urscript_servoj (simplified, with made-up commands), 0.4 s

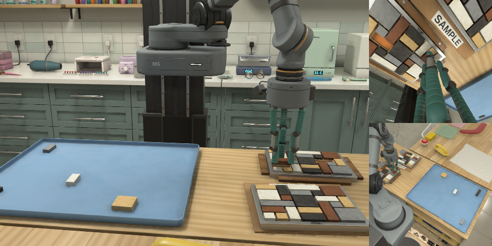R joints -73 42 52 100 -9 32 -66, 438 356 46, 1 0 -100, 100 -1 1, 31. Torso joints 863. Base. Camera 1324 215 406, -95 -12 -30, -12 99 0
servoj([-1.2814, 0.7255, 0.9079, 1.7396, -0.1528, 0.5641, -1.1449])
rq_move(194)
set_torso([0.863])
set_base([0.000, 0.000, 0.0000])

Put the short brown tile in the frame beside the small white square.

servoj([-1.2812, 0.7251, 0.9169, 1.7374, -0.1514, 0.5566, -1.1414])
rq_move(255)
